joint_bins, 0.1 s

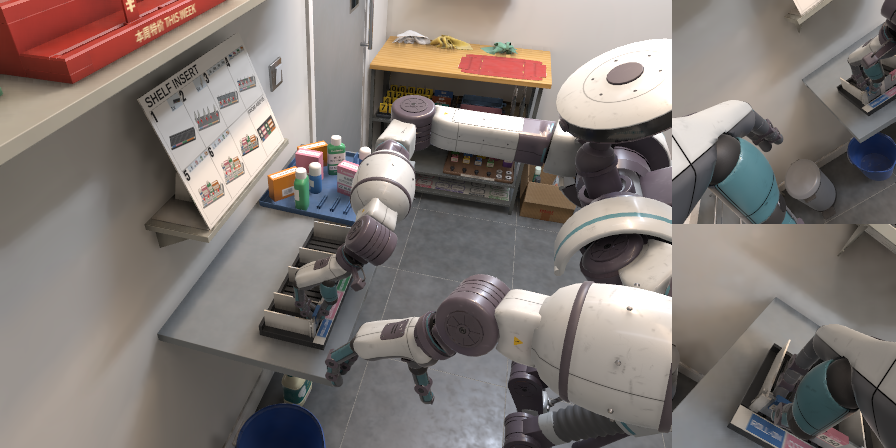R joints 121 7 -98 104 51 -85 98, 661 236 76, 1 2 -100, 100 5 1, 3, tips 21 46 153, 31 69 154, 5 70 154. L joints 77 129 -46 135 101 -42 21, 438 506 262, 0 0 -100, -100 0 0, 119, tips 22 14 152, 30 -130 154, 6 -130 154. Torso joints 393. Base. Camera 342 1014 972, 26 -75 -61, -95 -33 0

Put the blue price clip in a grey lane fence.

128 128 128 128 128 128 128 0 128 128 128 128 128 128 128 128 128 128 128 128 128 128 128 128 255 128 128 128 128 128 128 128 128 128 128 128 128 128
